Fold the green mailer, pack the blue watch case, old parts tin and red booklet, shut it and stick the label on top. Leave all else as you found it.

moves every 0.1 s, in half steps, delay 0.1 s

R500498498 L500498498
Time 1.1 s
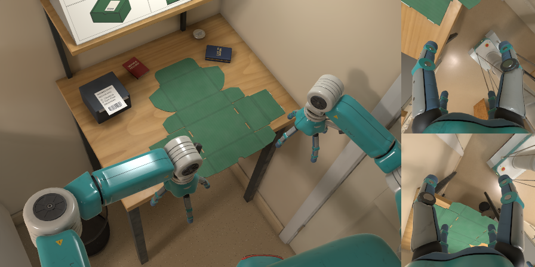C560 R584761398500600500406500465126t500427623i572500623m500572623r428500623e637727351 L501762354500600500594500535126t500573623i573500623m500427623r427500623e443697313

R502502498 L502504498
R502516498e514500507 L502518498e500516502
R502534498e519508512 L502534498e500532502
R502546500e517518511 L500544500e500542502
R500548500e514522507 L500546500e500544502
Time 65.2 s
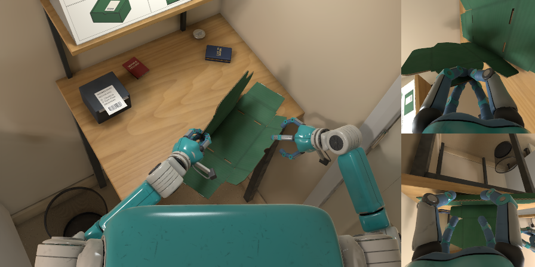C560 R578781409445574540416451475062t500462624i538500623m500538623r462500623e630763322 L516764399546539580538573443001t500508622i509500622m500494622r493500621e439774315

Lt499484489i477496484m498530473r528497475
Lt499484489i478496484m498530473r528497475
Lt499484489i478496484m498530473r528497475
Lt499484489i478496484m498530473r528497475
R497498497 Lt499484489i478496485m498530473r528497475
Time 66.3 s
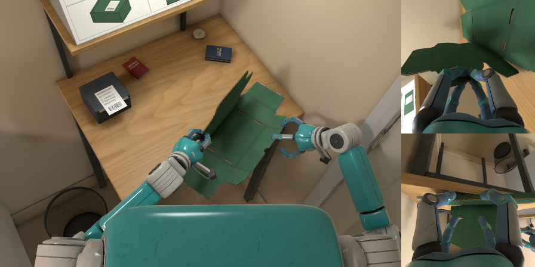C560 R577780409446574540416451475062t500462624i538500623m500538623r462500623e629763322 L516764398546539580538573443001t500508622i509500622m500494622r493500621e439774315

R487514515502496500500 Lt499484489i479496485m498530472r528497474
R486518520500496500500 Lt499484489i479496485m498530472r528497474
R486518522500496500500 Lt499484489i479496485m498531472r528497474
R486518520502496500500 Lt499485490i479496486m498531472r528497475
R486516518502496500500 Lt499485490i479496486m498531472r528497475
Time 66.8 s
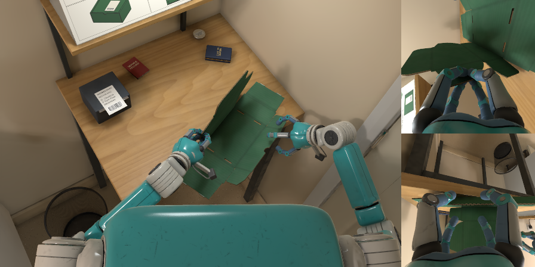C560 R574785413444573539417452472062t500462624i538500623m500538623r462500623e626764326 L516764398546539580538573443001t500508622i509500622m500494622r493500621e439774315

R490510510 Lt499485490i479496486m498531472r528497475
Lt499485490i479496486m498531472r528496474
Lt499485490i479496486m498531472r528496474
Lt499485490i479495486m498531472r528496474
R502498500 Lt499485490i479495486m498531472r528496474
Lt499485490i480495486m498531471r529496474
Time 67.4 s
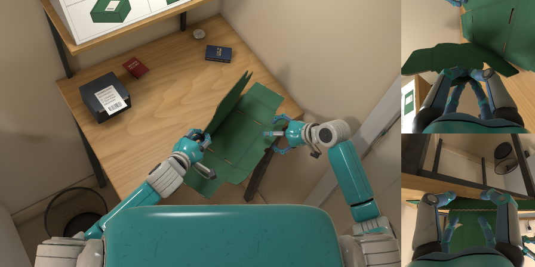C560 R573787415444573539417452471062t500462624i538500623m500538623r462500623e625764327 L516764398546539580538573443001t500508622i509500622m500494622r493500621e439774315

Rt500506500i495500500m500495500r505500500 Lt499485490i480495486m498531471r529496474
Lt499485490i480495486m498531471r529496474
Rt500506500i494500500m500494500r505500500 Lt499485490i480495487m498531471r529496474
Rt500506500i494500500m500494500r505500500 Lt499485490i480495487m498531471r529496474
Rt500506500i494500500m500494500r505500500 Lt499485490i480495487m498531471r529496474
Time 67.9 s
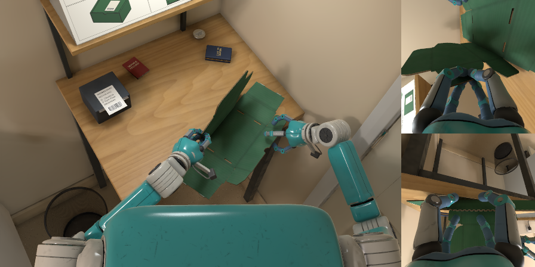C560 R573787415444573539417452471049t500470624i532500623m500532623r468500623e625764327 L516764398546539580538573443001t500508622i509500622m500494622r493500621e439774315

Rt500506500i494500500m500494500r505500500 Lt499485490i480495487m498531471r529496474
Rt500506500i494500500m500494500r505500500 Lt499485490i480495487m498531471r529496474
Rt500506500i494500500m500494500r505500500 Lt499485490i480495487m498531471r529496474
Rt500506500i494500500m500494500r505500500 Lt499485491i480495488m498531471r529496474
Rt500506500i494500500m500494500r505500500 Lt499485491i480495488m498531471r529496474
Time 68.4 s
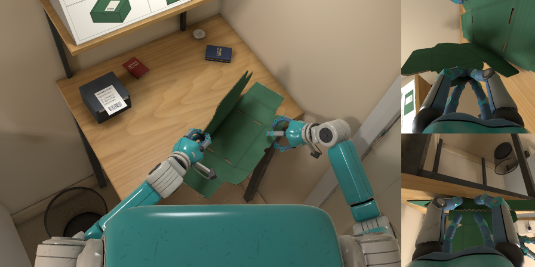C560 R573787415444573539417452471031t500479624i523500624m500524624r475500623e625764327 L516764398546539580538573443001t500508622i509500622m500494622r493500621e439774315

Rt500506500i494500500m500494500r505500500 Lt499485491i480495488m498531471r529496474
Rt500506500i494500500m500494500r505500500 Lt499485491i481495488m498531471r529496474
Rt500506500i494500500m500494500r505500500 Lt499485490i481495487m498531470r529496473
Rt500506499i494500499m500494499r505500500 Lt499485490i481495487m498531470r529496473
Rt500506499i494500499m500494499r505500500 Lt499485491i481495488m498531471r529496474
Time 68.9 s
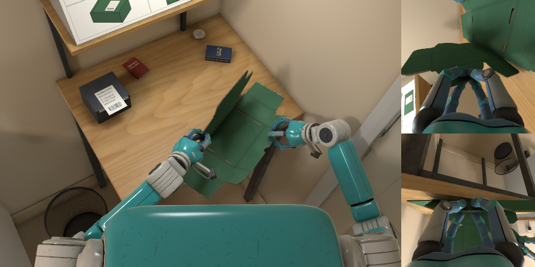C560 R573787415444573539417452471014t500488624i515500624m500515624r482500623e625764327 L516764398546539580538573443001t500508622i509500622m500494622r493500621e439774315

Rt500506500i494500500m500494500r505500500 Lt499486490i481495488m498531470r529496473
Rt500505500i495500500m500495500r505500500 Lt499486490i481495488m498531470r529496473
Rt500499500i495500500m500500499r506500500 Lt499486490i481495488m498531470r529496473
Rt500499499i494500500m500500499r506500500 Lt499486491i481494488m498531470r529496473
Ri494500499r506500499 Lt499486491i481494488m498531470r529496473
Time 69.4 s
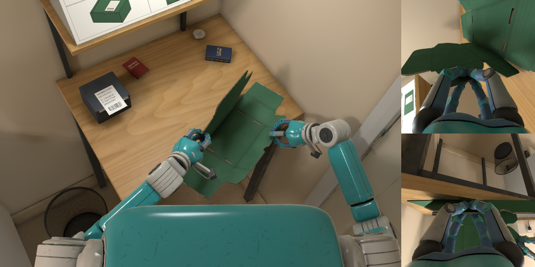C560 R573787415444573539417452471008t500491624i509500624m500512623r488500624e625764327 L516764398546539580538573443001t500508622i509500622m500494622r493500621e439774315

Rt500507497i493500496m500492497r507500496 Lt499486491i481494488m498531470r529496473
Rt500517490i480500485m500479487r520500486 Lt499486491i481494488m498531470r529496473
Rt500524483i469500472m500468476r531500474 Lt499486491i482494488m498531470r529496473
Rt500525480i466500468m500467471r534500470 Lt499486492i482494489m498531470r529496473
R500498498500500500500t500524481i467500469m500467472r533500471 Lt499486492i482494489m498532470r529496473
R502500498i468500470 Lt499486491i482494489m498532470r529496473
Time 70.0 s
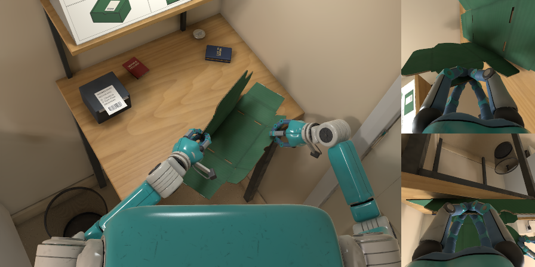C560 R572787415443573539418452470002t500494622i506500622m500509622r491500622e625764327 L516764398546539580538573443001t500508622i509500622m500494622r493500621e439774315

R502502498i468500471 Lt499486491i482494489m498532470r529496473
Lt499486491i482494489m498532470r529496473
Lt499486491i482494489m498532470r529496473
R500500500494500493500 Lt499486491i482494489m498532469r529496472
R494494501486500483500 Lt499486491i482494489m498532469r529496472
R491488504481500471500 Lt499486491i482494489m498532469r529496472
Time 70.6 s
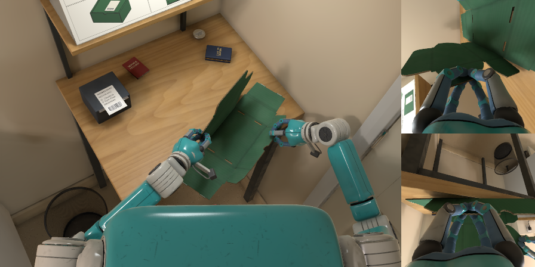C560 R572786416447577536415455472002t500494622i506500622m500509622r491500622e625762330 L516764398546539580538573443001t500508622i509500622m500494622r493500621e439774315

R489486505478502468500 Lt499486491i482494489m498532469r529496472
R489488505478502468500 Lt499486491i482494489m498532469r529496472
R489488505478500468500 Lt499486491i482494489m498532469r529496472
R487490507478500468500 Lt499486491i483494489m498532469r529495472
R486490509478500468500 Lt499486492i483494490m498532469r529495473
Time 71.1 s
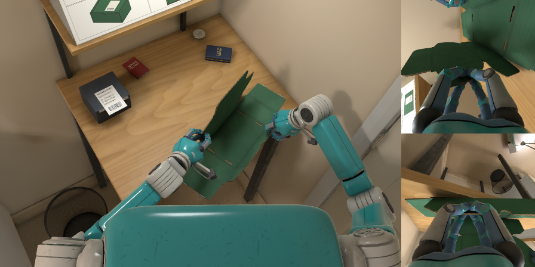C560 R569784417472594520405476480002t500494622i506500622m500509622r491500622e620754347 L516764398546539580538573443001t500508622i509500622m500494622r494500621e439774315

R486492509479500470500 Lt499486492i483494490m498532469r529495473
R486492509479500470500 Lt499486492i483494490m497532469r529495473
R486494509479500470500i469500472r532500472 Lt499486491i483494490m497532469r529495473
R482496512478500468500 Lt499486491i483494490m497532469r529495473
R480498513481500470500 Lt499486491i483494490m497532469r529495473
